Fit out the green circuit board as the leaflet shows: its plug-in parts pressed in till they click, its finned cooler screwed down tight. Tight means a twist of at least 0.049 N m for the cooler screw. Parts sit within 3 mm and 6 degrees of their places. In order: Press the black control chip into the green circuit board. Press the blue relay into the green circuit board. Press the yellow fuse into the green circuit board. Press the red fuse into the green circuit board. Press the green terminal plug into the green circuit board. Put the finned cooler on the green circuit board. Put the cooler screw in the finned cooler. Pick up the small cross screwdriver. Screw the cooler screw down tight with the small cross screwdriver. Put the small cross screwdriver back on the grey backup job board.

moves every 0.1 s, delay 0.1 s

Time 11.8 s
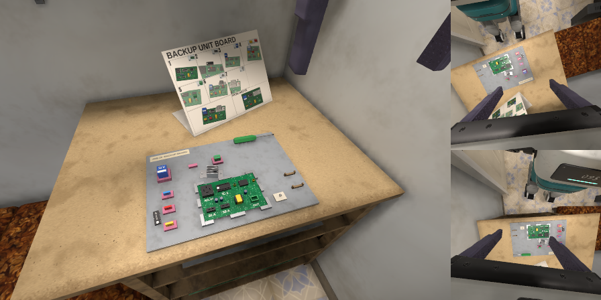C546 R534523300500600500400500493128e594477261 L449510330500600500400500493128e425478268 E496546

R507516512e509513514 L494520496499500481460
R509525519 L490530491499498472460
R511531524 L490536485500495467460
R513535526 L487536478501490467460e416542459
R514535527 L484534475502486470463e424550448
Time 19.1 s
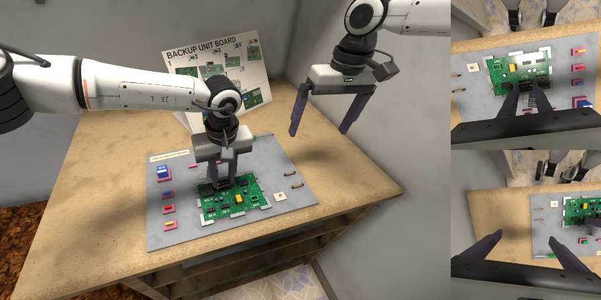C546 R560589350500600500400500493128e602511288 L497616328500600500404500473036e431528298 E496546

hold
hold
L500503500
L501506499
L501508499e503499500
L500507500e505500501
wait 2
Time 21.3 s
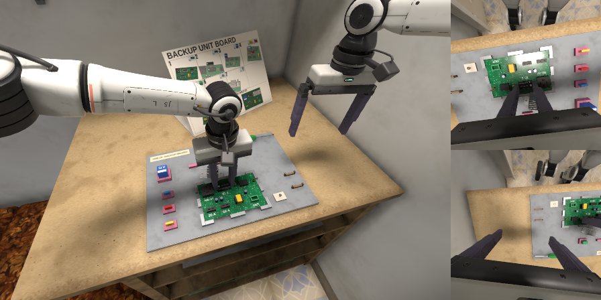C546 R560589350500600500400500493128e602511289 L497619329500600500404501473036e432528298 E496546

hold
hold
L500505500
L500499500499500501510
L500498500499500501503
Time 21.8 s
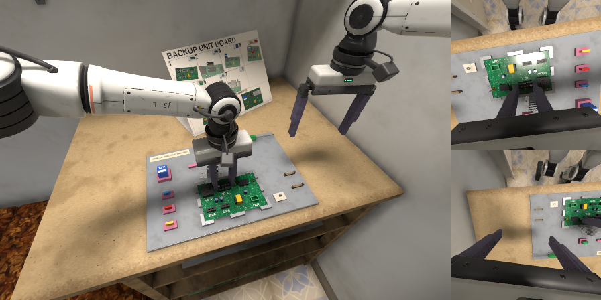C546 R560589350500600500400500493128e602511288 L497619328501600500404501473036e432529298 E496546

L500497500
L500493499
L501490498
L501493498
hold
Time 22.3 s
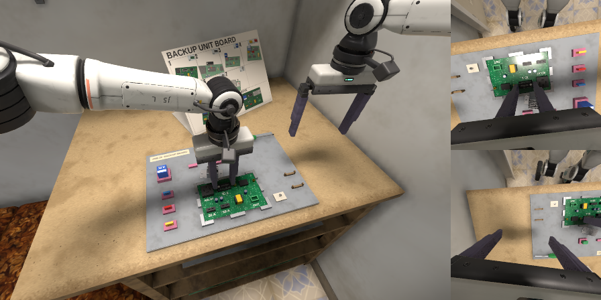C546 R560589350500600500400500493128e602511288 L497616328500600500404500473039e432527298 E496546

hold
L500500500500500500461
hold
hold
hold
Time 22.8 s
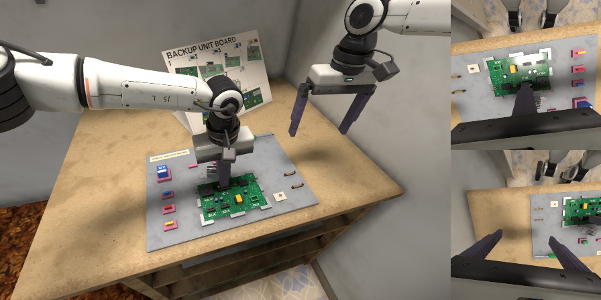C546 R560589350500600500400500493128e602511288 L497616328500600500404500472000e432527298 E496546

L500501500
L500505500
L500508500
L500506500
hold
hold
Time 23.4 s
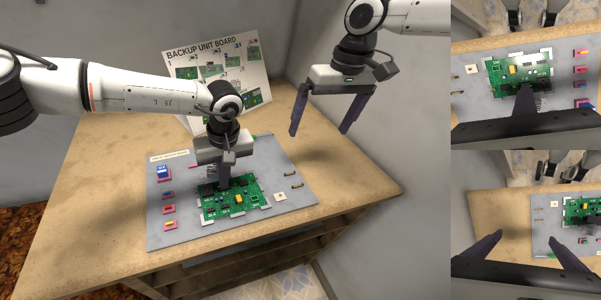C546 R560589350500600500400500493128e602511288 L497618328500600500404500473000e432528298 E496546

L500504500
L500507500
L500511500
L499514500500500500500
L499515500
hold
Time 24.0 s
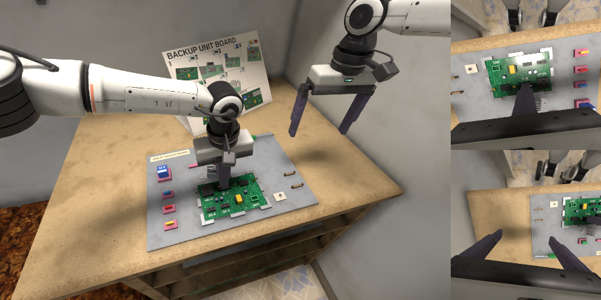C546 R560589350500600500400500493128e602511289 L497618328500600500404500472000e432529299 E496546

hold
L500507500
L500501500
L500500500
L500498500
L500489500
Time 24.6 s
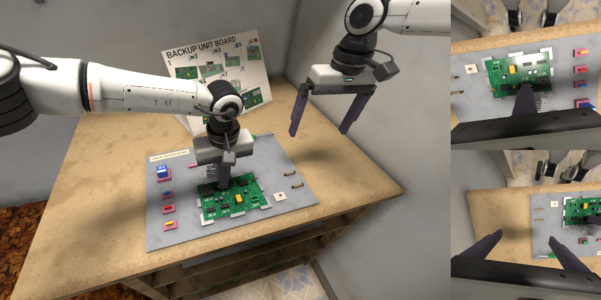C546 R560589350500600500400500493128e602511288 L497618328500600500404500473000e432528298 E496546

L497478501500500500540
L486475503500500500540
L473477507500500500540
L460485510500500500540
L451492512500500500540e464493490
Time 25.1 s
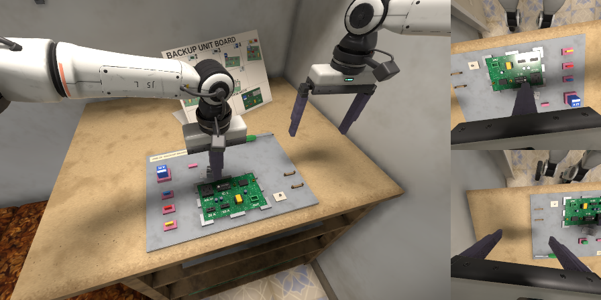C546 R560589350500600500400500493128e602511288 L491608329500600500404500472001e426523296 E496546

L447496512499500500520
L447496513
L447497512500500501500
L451498512
L465503508
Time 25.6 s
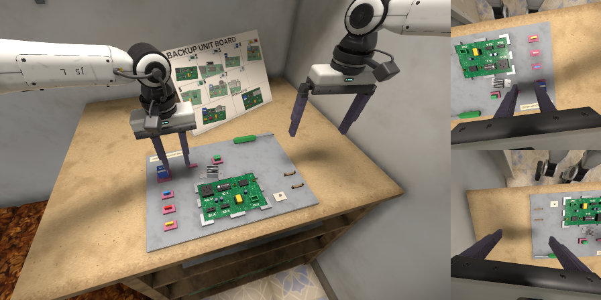C546 R560589350500600500400500493128e602511288 L463605336500600500404500473043e405522289 E496546

L480508505
L492507502
L498503501
L500501500
L500501500
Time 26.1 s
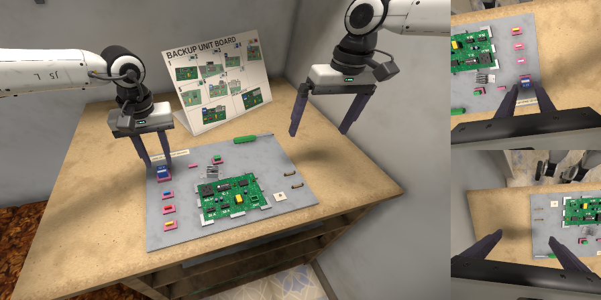C546 R560589350500600500400500493128e602511288 L452607338500600500404500473043e400524287 E496546

hold
L501501500
hold
hold
hold
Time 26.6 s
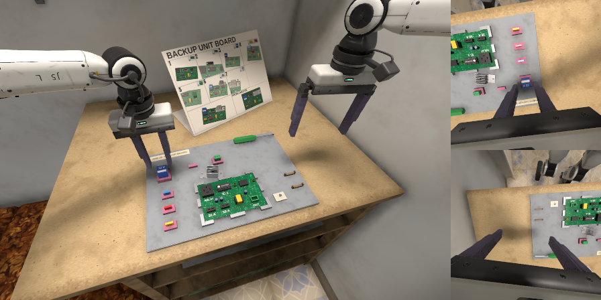C546 R560589350500600500400500493128e602511288 L452607338500600500404500472043e400524287 E496546

L500509500
L500518500
L500520500e502505502
L500517500
L501510500
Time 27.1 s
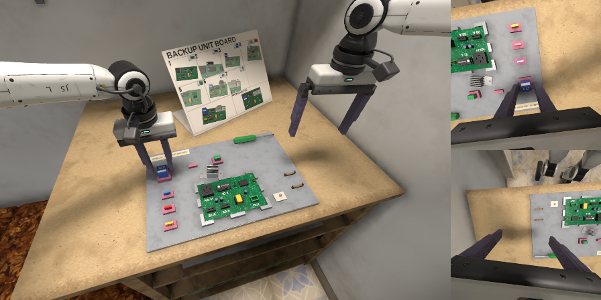C546 R560589350500600500400500493128e602511288 L452614338500600500404500472043e401526288 E496546

L500506500
hold
hold
L500500500500500500460
L500500500500500500460
L500500500500500500460
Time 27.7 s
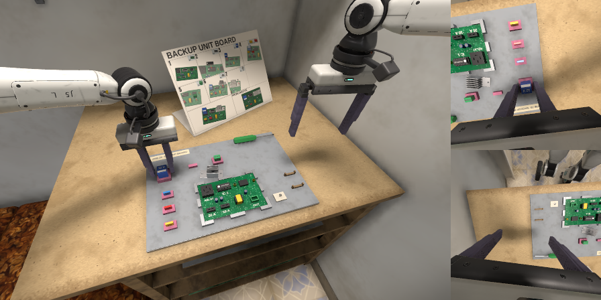C546 R560589350500600500400500493128e602511288 L452616338500600500404500473043e401527288 E496546

L500500500500500500467
hold
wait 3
L500491500
L501482499
L507477497
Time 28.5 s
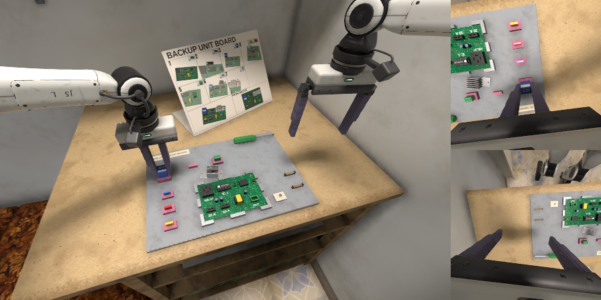C546 R560589350500600500400500493128e602511288 L452615338500600500404500473027e401527288 E496546

L516478493
L529487488
L537496484
L541501481
L542501482500500499500
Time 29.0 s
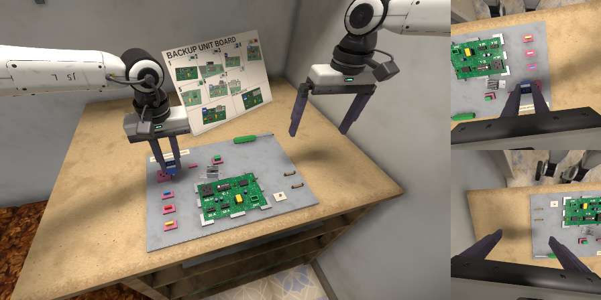C546 R560589350500600500400500493128e602511288 L464607333499600500404499472027e406522290 E496546

L542502482e525496509
L538502483
L527504488
L515507493
L506506497
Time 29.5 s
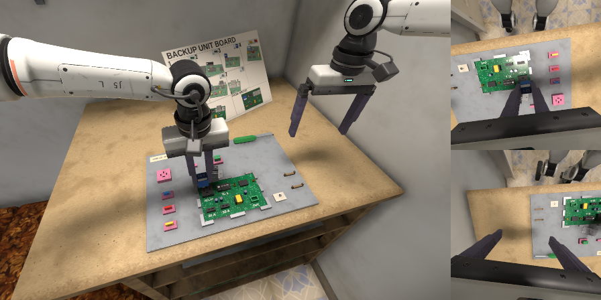C546 R560589350500600500400500493128e602511288 L484608324500600500404500472027e418521294 E496546

L502503499
L500501500
hold
hold
L500501500
hold
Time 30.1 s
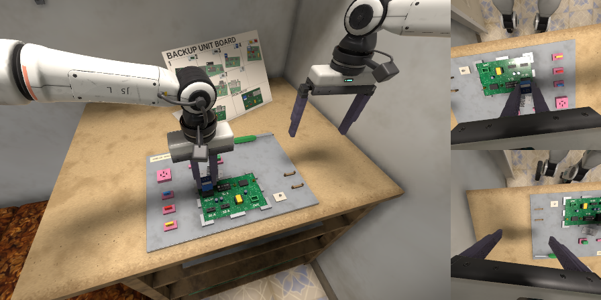C546 R560589350500600500400500493128e602511288 L486610324500600500404500472027e420522295 E496546

hold
hold
L500503500
L499506500
L499507500
L500506500
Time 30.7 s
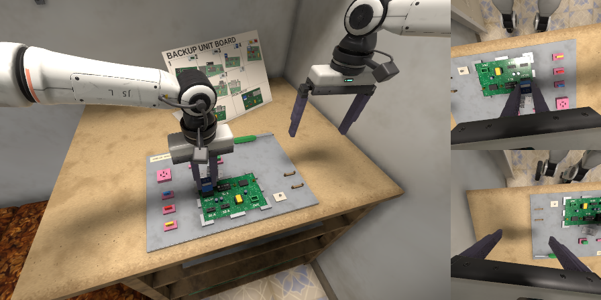C546 R560589350500600500400500493128e602511288 L486612324500600500404500473027e420523295 E496546

L500506500
L500507500
L500506500
L500505500
hold
hold
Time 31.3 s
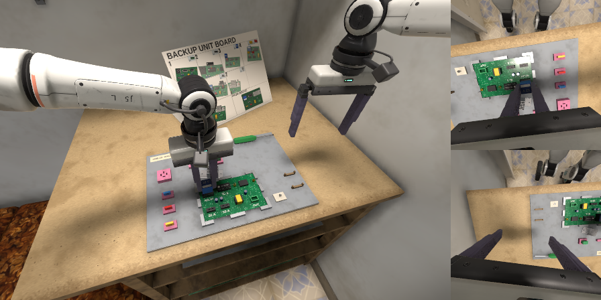C546 R560589350500600500400500493128e602511289 L486614324500600500404500472027e420524295 E496546

L500507500
L500509500
L500511500
L500512500
hold
L500509500
hold
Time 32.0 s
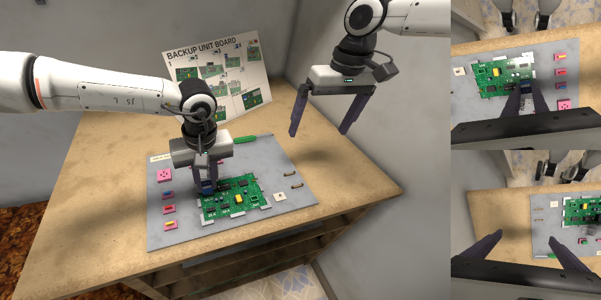C546 R560589350500600500400500493128e602511289 L486615324500600500404500472027e420525296 E496546

hold
L500504500
L500501500500500500513
L500500500
hold
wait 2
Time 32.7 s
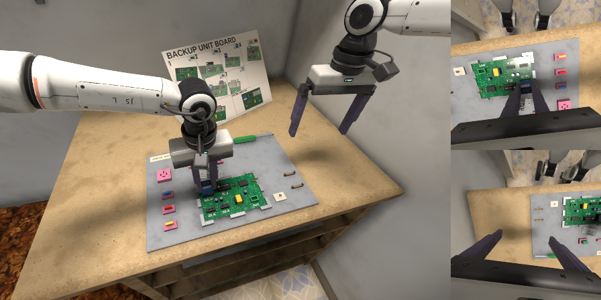C546 R560589350500600500400500493128e602511288 L486615324500600500404500472033e420525295 E496546

hold
L500498500
L500489500
L498481498500500500495
L491481490
